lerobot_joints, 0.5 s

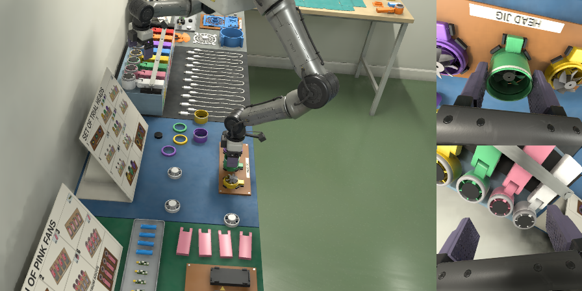R joints -40 6 0 140 0 -100 0, 150 -261 247, 0 -7 -100, -7 99 -7, 94. L joints -13 51 -63 104 10 -53 28, 95 287 51, 0 0 -100, 63 78 0, 56. Torso joints 640. Base. Camera 1015 1210 1182, -52 -57 -64, -78 62 9
{"right_j1.pos": -40.0, "right_j2.pos": 6.0, "right_j3.pos": -0.2, "right_j4.pos": 140.3, "right_j5.pos": 0.2, "right_j6.pos": -100.3, "right_j7.pos": 0.1, "right_grip.pos": 100, "left_j1.pos": -13.1, "left_j2.pos": 50.9, "left_j3.pos": -63.0, "left_j4.pos": 104.2, "left_j5.pos": 10.2, "left_j6.pos": -52.8, "left_j7.pos": 27.9, "left_grip.pos": 60, "t1.pos": 640.3, "forward.pos": 0.0, "left.pos": 0.0, "turn_left.pos": 0.0}

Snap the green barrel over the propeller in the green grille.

{"right_j1.pos": -40.0, "right_j2.pos": 6.1, "right_j3.pos": -0.1, "right_j4.pos": 140.4, "right_j5.pos": 0.3, "right_j6.pos": -100.3, "right_j7.pos": 0.0, "right_grip.pos": 100, "left_j1.pos": -12.8, "left_j2.pos": 49.6, "left_j3.pos": -63.2, "left_j4.pos": 101.7, "left_j5.pos": 10.2, "left_j6.pos": -51.6, "left_j7.pos": 27.4, "left_grip.pos": 50, "t1.pos": 640.1, "forward.pos": 0.1, "left.pos": 0.0, "turn_left.pos": 0.0}
